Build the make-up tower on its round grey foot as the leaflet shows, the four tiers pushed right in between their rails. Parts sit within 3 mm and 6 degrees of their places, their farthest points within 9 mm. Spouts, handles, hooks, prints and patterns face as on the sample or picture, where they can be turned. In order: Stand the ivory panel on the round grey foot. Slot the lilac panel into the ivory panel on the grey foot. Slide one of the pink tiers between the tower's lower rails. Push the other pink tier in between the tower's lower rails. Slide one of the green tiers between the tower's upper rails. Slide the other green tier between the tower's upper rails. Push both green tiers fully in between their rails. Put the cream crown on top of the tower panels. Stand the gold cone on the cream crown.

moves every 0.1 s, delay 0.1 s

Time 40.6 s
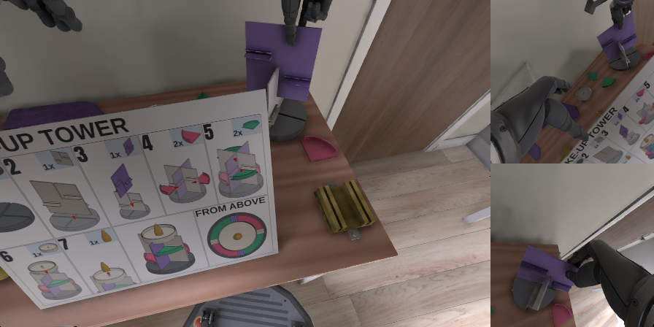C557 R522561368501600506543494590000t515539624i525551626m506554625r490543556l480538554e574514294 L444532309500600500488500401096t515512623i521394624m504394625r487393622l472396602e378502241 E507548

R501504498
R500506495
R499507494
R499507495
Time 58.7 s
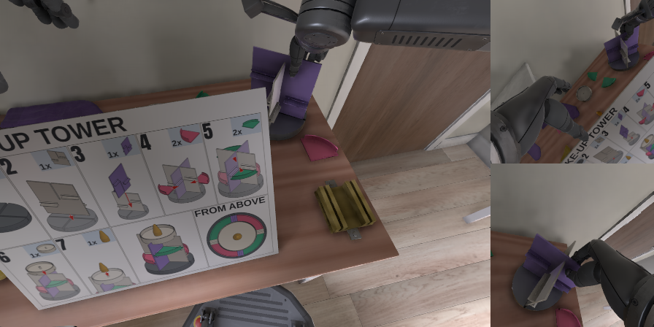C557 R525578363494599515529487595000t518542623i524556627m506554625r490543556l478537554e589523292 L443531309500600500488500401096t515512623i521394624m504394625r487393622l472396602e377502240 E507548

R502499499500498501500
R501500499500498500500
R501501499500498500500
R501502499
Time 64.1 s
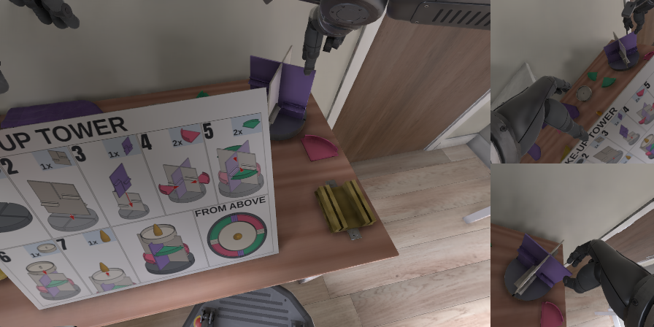C557 R534567356499599513513487598027t515526624i523568626m507568626r490541568l479539559e599518284 L443531309500600500488500401096t515512623i521394624m504394625r487393622l472396602e377502241 E507548

R537480473500479499500r500499499
R537480473500479499500r500499499
R537480473500480498500
R537480474500480498500
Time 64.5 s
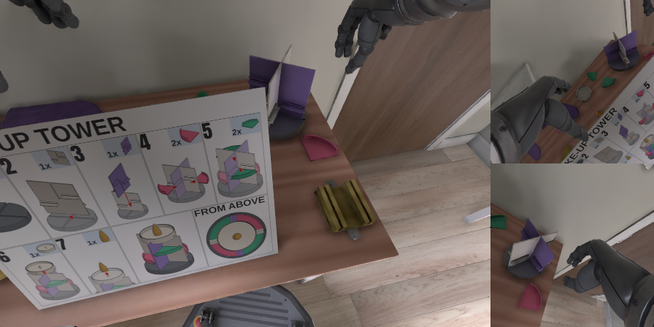C557 R546561347497599513488487598027t515526624i523568626m507568626r490540567l479539559e613520272 L443531309500600500488500401096t515512623i521394624m504394625r487393622l472396602e377502241 E507548

R537480474499479498500
R537481473499479499500
R536482473500479499500e521513464
R534486472500479498500
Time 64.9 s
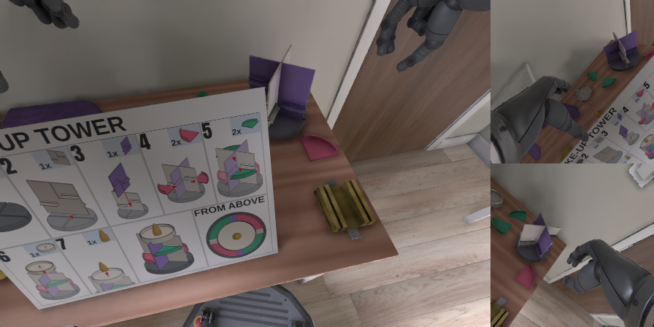C557 R561553337495599511461488591027t515526624i523568626m507568626r490540566l479539559e625526257 L443531309500600500488500401096t515512623i521394624m504394625r487393622l472396602e377502241 E507548

R530490472500479498500
R527496471500479498500
R524501470500479499500
R521507469500479499500
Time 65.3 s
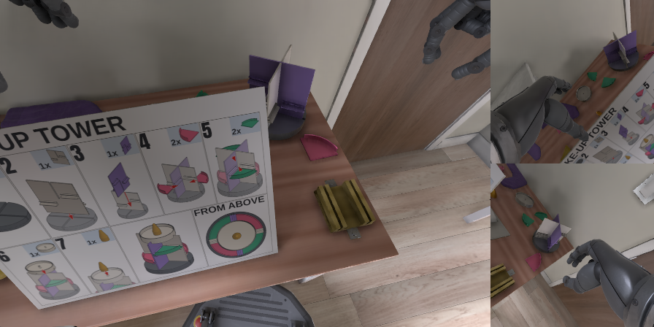C557 R573550326494599511436488576027t515526624i523568626m507568626r490540566l479539559e632532245 L443531309500600500488500401096t515512623i521394624m504394625r487393622l472396602e377502241 E507548

R517512468500479498500
R514518467501479498500
R510523466501479499500
R507527467500480499500
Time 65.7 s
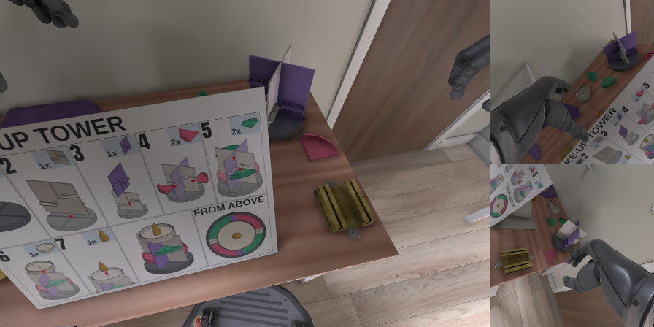C557 R579556313493599510417489555027t515526624i523568626m507568626r490540566l479539559e635539235 L443531309500600500488500401096t515512623i521394624m504394625r487393622l472396602e377502241 E507548

R505530469500480499500
R503532474501479499500
R501532479501479499500
R498532487501479499500
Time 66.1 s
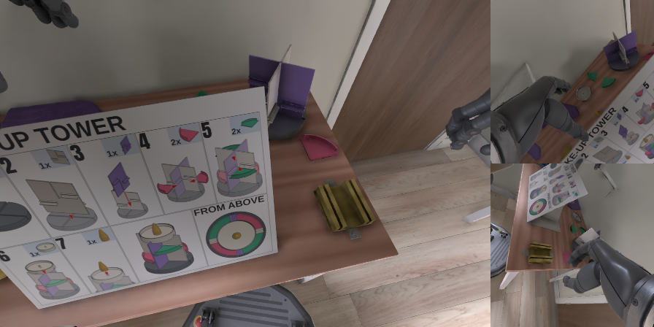C557 R581570301492599509404489526027t515526624i523568626m507568626r490540566l479539559e636545225 L443531309500600500488500401096t515512623i521394624m504394625r487393622l472396602e377502241 E507548

R496531495501480499500
R493532505501479499500e500497519
R491533513501479500500e498495528
R489533522501479500500
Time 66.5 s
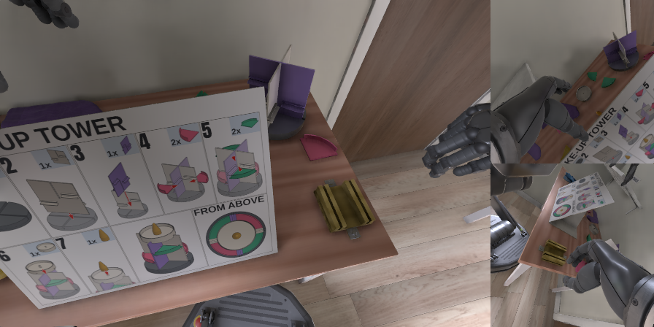C557 R579582301490599508401490498027t515526624i523568626m507568626r490540566l479539559e636545231 L443531309500600500488500401096t515512623i521394624m504394625r487393622l472396602e377502241 E507548

R487533528501480500500
R487532532502480499500
R487533533502479499500
R488534532502479500500
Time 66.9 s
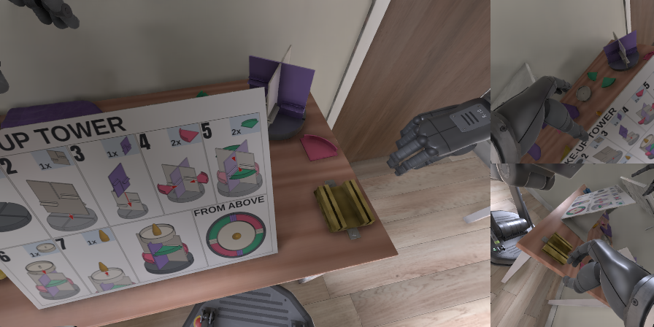C557 R574596313488599506405491470027t515526624i523568626m507568626r490540566l479539559e632546251 L443531309500600500488500401096t515512623i521394624m504394625r487393622l472396602e377502241 E507548

R489534530502480500500
R487527529502480500500e474507549
R481516529502479500500
R474505530502479501500
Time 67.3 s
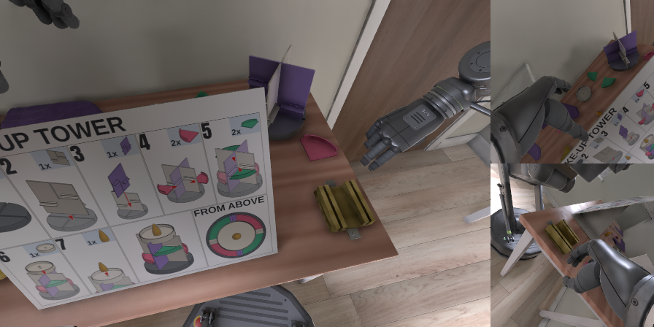C557 R568607325486599505417491445027t515526624i523568626m507568626r490540566l479539559e621549270 L443531309500600500488500401096t515512623i521394624m504394625r487393622l472396602e377502241 E507548

R469499530502480501500
R466494531502480500500
R465492530502480500500e450498544
R467494527501482500500e449498538
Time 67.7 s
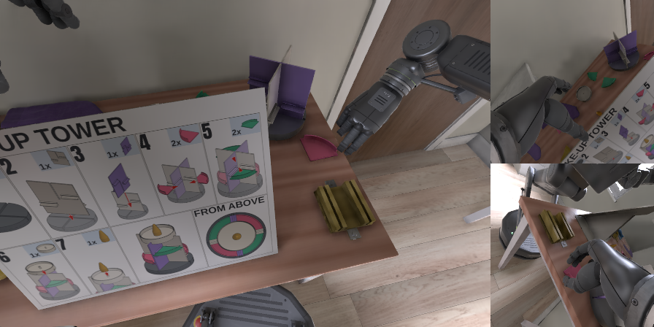C557 R556606337484599502436491424027t515526624i523568626m507568626r490540566l479539559e604550288 L443532309500600500488500401096t515512623i521394624m504394625r487393622l472396602e377502240 E507548

R472498523501485500500e452500530
R482503515501490500500
R492506507501494500500
R498506502
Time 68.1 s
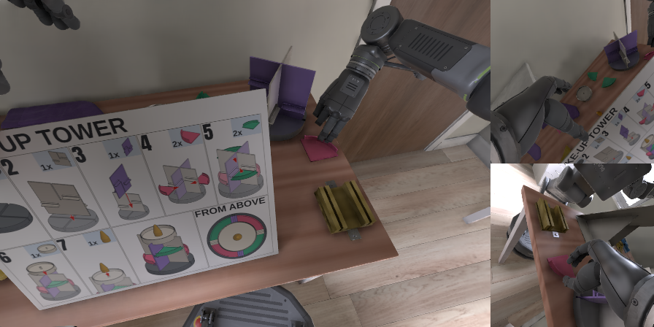C557 R547607344483599500449491415027t515526624i523568626m507568626r490540566l479539559e590551296 L443532309500600500488500401096t515512623i521394624m504394625r487393622l472396602e377502240 E507548

hold
hold
hold
R501504499t500504500i501494500m500495500
R500510500500499500500t500505500i501493500m500494500
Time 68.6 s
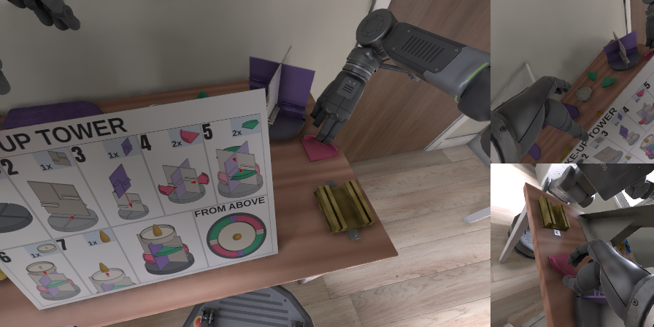C557 R547608344483599500449492414027t515526624i523568626m507568626r490540566l479539559e589552297 L443532309500600500488500401096t515512623i521394624m504394625r487393622l472396602e377502241 E507548

R500514500i500493500m500494500
R500512500500499500500t499504500i500493500m500494500
R501508500t499504500i500493500m500494500
Rt500504500i500492499m500494500
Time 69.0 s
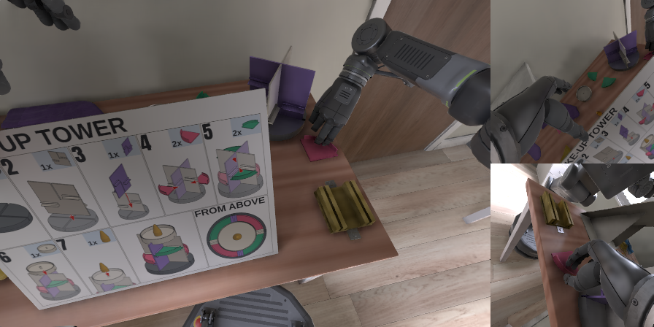C557 R547613344483599500450491414014t515531624i524559626m507561626r490540566l479539559e588554297 L443532309500600500488500401096t515512623i521394624m504394625r487393622l472396602e377502240 E507548

R500501499t500505500i500493499m500494500
Rt500505500m500494499
Rt500505500
R501499499t501505499i499497499r500500499
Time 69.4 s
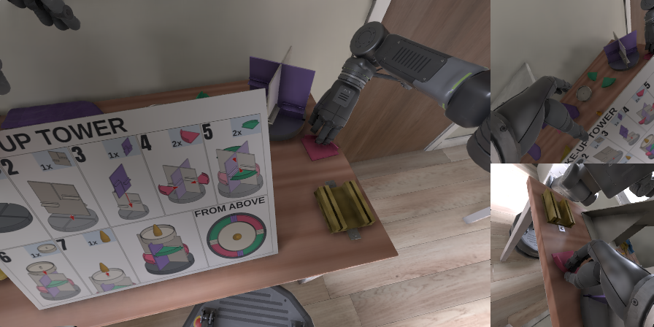C557 R547614344483599500450492414002t515536625i525552626m507552625r490540566l479539559e587555297 L443532309500600500488500401096t515512623i521394624m504394625r487393622l472396602e377502241 E507548

Rt501510496i498495498m499497498r500500497l500501498
Rt502514494i497493497m499494497l501500497
Rr500500497l501501497
Rt502514495i498492497m499493496r500500497l501501498
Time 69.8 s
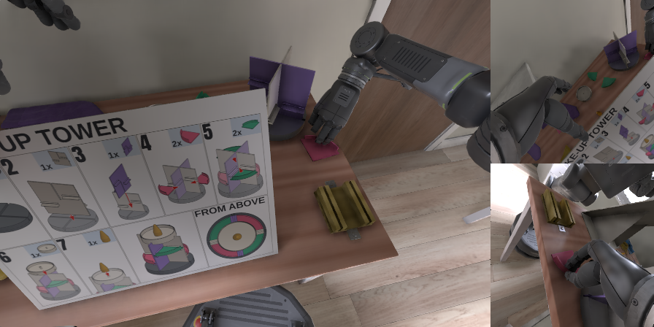C557 R547614344483599500450492414000t515537624i523551625m506552625r490540564l479539557e587555297 L443532309500600500488500401096t515512623i521394624m504394625r487393622l472396602e377502241 E507548

Rm499493497r500500497l500500498
Rr500500497l500500498
hold
R500497499r500500497l500501498
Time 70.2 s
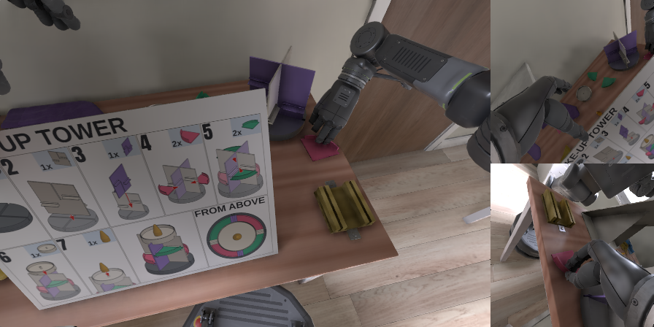C557 R547614344483599500450492414000t515537624i524550625m506552625r491540560l479540554e587555297 L443532309500600500488500401096t515512623i521394624m504394625r487393622l472396602e377502241 E507548

R500493499
R500488498500502500500
R500484495500506500500r499501499l500501498
R500484493500511500500e520490491
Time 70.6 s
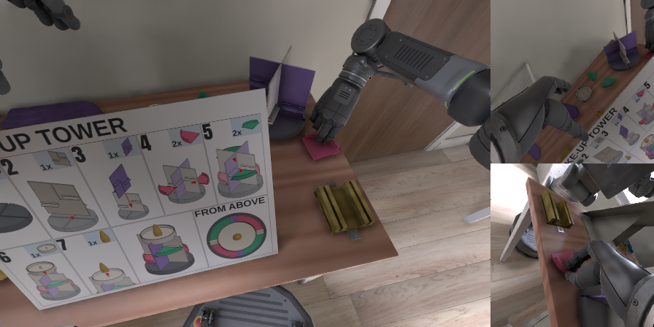C557 R547611344484599500449492415000t515537624i524550625m506552625r491540558l479541552e590553296 L443532309500600500488500401096t515512623i521394624m504394625r487393622l472396602e377502240 E507548

R500487491500515500500e525490488
R500490489500517501500t501514495r500501499e528493485
R499492488500519501500e529495482
R499493488500520501500
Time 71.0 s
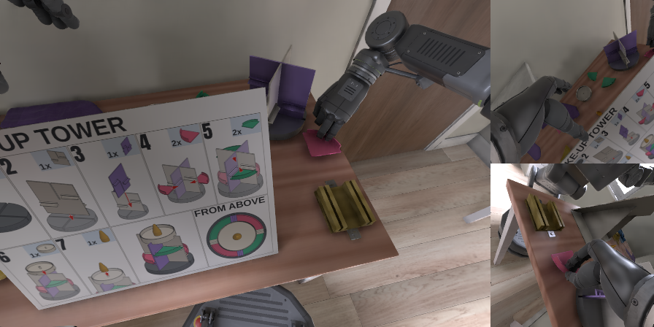C557 R546606341484599504433492427000t515537624i524550625m506552625r490541557l478542551e600550290 L443532309500600500488500401096t515512623i521394624m504394625r487393622l472396602e377502240 E507548

R499494488500521500500r500502499
R498495488500521500500
R498495488500521501500
R498495488500521501500e523494478
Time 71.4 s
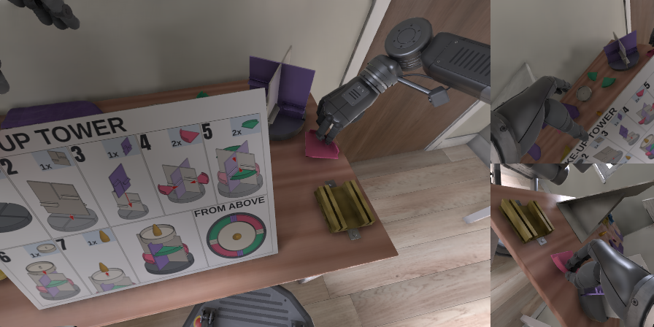C557 R546605337486599508415492449000t514537624i524550625m506552625r490543556l478542551e611549282 L443532309500600500488500401096t515512623i521394624m504394625r487393622l472396602e377502241 E507548

R498494489500521501500e521492478
R497494490500521500500e517492481
R497494491500521500500e516493481
R496495491500521501500e514492482
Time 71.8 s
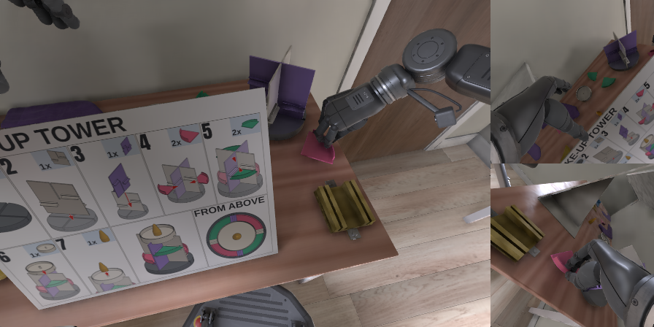C557 R545603333488599512403491476000t514537624i524550625m506552625r490543556l478542551e618545274 L443532309500600500488500401096t515512623i521394624m504394625r487393622l472396602e377502241 E507548

R496495493500521501500
R495495494500521500500
R495495496500521500500
R494495497500521501500
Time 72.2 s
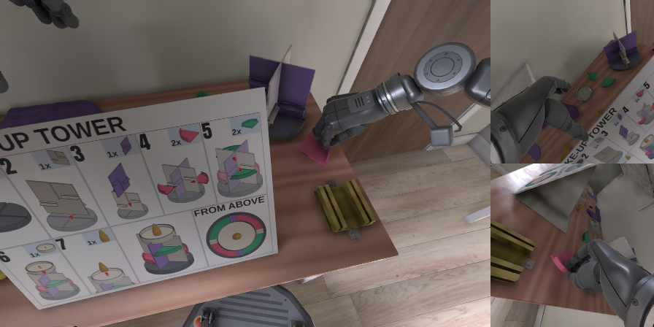C557 R543601331491599514400491500000t514537624i524550625m506552625r490543556l478542551e621543270 L443531309500600500488500401096t515512623i521394624m504394625r487393622l472396602e377502241 E507548

R494495498500521501500
R493494499500521500500e498478497
R492494500500521500500e495475500
R492494501500521500500e493473502
